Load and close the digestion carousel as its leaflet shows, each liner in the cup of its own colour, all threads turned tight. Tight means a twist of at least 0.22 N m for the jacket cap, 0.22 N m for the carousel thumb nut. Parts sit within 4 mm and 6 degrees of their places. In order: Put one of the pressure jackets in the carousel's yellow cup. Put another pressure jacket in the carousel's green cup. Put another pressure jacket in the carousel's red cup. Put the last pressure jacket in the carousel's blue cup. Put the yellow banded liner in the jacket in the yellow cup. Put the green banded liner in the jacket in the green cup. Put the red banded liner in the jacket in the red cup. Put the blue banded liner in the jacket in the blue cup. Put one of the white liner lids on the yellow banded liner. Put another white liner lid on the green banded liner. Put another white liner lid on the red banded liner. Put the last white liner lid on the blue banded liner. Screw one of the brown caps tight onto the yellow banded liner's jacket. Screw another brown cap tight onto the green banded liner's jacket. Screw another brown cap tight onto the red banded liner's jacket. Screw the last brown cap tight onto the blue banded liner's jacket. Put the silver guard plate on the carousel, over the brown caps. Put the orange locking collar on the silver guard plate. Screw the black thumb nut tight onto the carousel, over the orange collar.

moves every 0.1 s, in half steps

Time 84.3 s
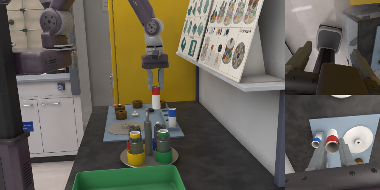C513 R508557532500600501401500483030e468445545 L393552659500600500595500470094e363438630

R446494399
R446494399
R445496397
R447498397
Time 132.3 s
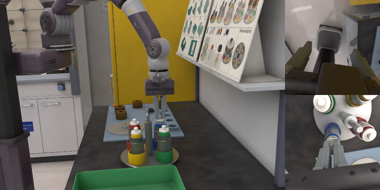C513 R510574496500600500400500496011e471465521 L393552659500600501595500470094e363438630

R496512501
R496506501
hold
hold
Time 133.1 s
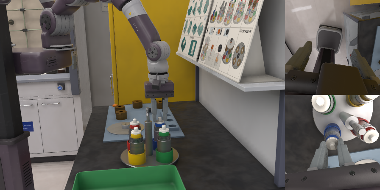C513 R510576496500600500400500496025e472466521 L393552659500600501595500470094e363438630

R492498512500500500540
R483500536500500500540
R473500563500498500517
R463504584
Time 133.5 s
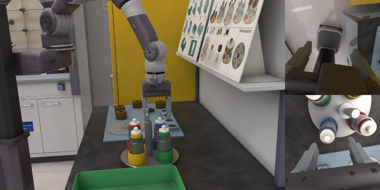C513 R507577503500600500400500496073e472463525 L393551659500600501595500470094e363438630

R459506597
R458508599502498500500
R455510597
R455512597500498500500
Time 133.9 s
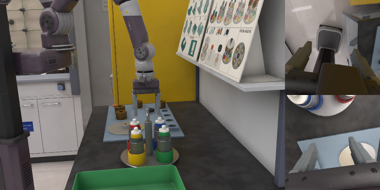C513 R498579524500600500400500495073e472458535 L393552659500600501595500470094e363438630

R457512597500498500500
R458510599
R458510599502498502500
R457512597502496502500
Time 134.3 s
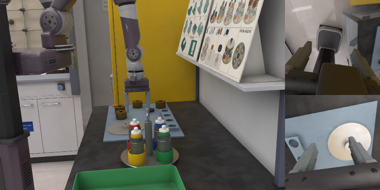C513 R490582546500600499400500493073e473457549 L393552659500600501595500470094e363438630

R457512597e491508573 Le500500502
R457512597500498500500e478510578 Le502500502
R457510597500498500500
R459510597500498500500
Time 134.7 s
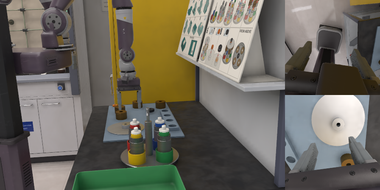C513 R480585567500600500400500491073e471459566 L393552659500600501595500470094e363438630

R461512594500498500500
R463510596500498500500
R467508587
R474504571502498500500
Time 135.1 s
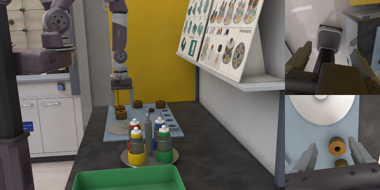C513 R472588587501600499400500490073e466462585 L393552660500600501595500470094e363438630

R483502547
R494498522
hold
hold
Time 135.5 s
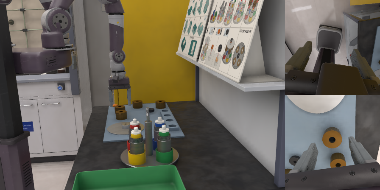C513 R469589593501600500401501490073e462462590 L393552659500600500595500470094e363438630

R500498500
hold
hold
R498498500
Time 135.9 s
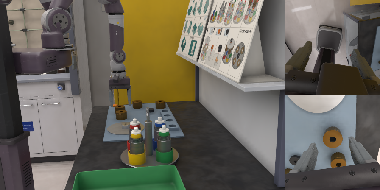C513 R470589594500600500401500489073e462462589 L393552659500600500595500470094e363438630

R500498500
hold
hold
hold
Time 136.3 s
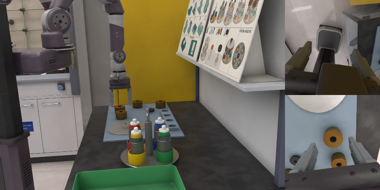C513 R470589594500600500401500489073e462462589 L393552659500600501595500470094e363438630

R496522499
R494546499
R496552499
R498544498500500500500
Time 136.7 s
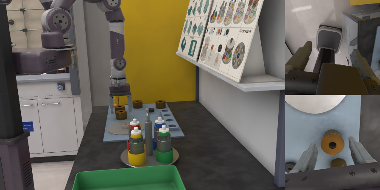C513 R470598594500600500401500489073e462470590 L393552659500600501595500470094e363438630

R497526497
R498508498
hold
R496496499500500500460
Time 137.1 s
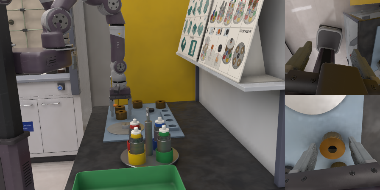C513 R470600594500600500401500490073e463474590 L393552659500600501595500470094e363438630

R498498498500500500460
R498498498500500500460
R498498498500500500490
R498498498500500500490
R498498498500500500490
hold
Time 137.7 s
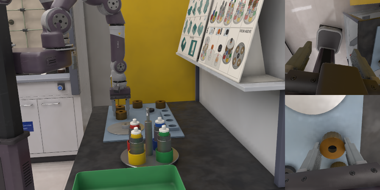C513 R470600594500600500401500490052e463474590 L393552659500600500595500470094e363438630

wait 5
R497500497
hold
hold
R499470494
R501444487500498500500
R512436459500496500500
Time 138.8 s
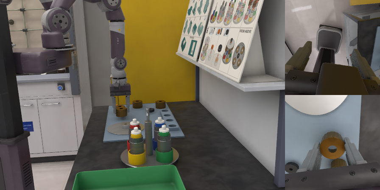C513 R470595593500600500401500489052e463468588 L393552659500600500595500470094e363438630

R523440428500494500500
R532446409500492500500
R528456402500492500500e538460420 Le500500498
R526462400500492500500e538464418 Le500502498
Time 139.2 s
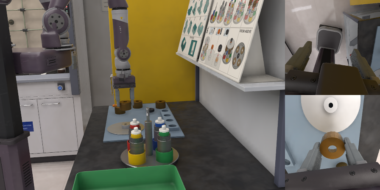C513 R476584577500600500401500484052e468457572 L393552659500600500595500470094e363438630

R528462402500490500500e510468414
R530458400500490500500e480468414
R527454398500492500500e468470419
R523456395500492498500e472474426
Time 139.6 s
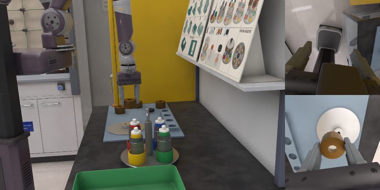C513 R483575553500600501403500477052e467450554 L393552659500600500595500470094e363438630

R520458393498492498500
R520458393498492500500
R518458394498490500500
R514458393498490500500
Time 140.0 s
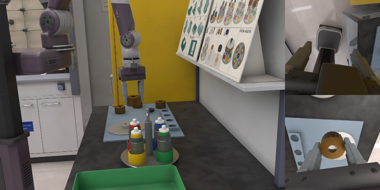C513 R487567530500600501405500470052e462445540 L393552659500600500595500470094e363438630

R510458394498490500500
R508458394500490500500
R508458392500492498500
R505460390498492498500
